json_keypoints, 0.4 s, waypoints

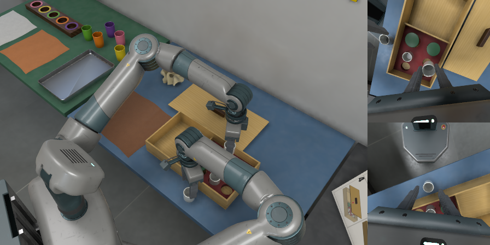R 413 35 86, 0 0 -100, 16 99 0, 65. L 611 86 127, 0 1 -100, 63 78 1, 41. Base. Camera 118 -486 1153, 30 56 -77, 88 -48 -1
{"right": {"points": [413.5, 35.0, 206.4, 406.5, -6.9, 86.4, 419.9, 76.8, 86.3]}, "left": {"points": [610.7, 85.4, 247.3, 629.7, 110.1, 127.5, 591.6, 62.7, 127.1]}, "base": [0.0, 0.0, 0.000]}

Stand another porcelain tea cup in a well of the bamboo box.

{"right": {"points": [413.6, 35.4, 206.3, 406.6, -6.5, 86.4, 420.0, 77.2, 86.3]}, "left": {"points": [611.9, 75.2, 186.5, 628.8, 96.1, 66.6, 595.6, 54.7, 66.5]}}
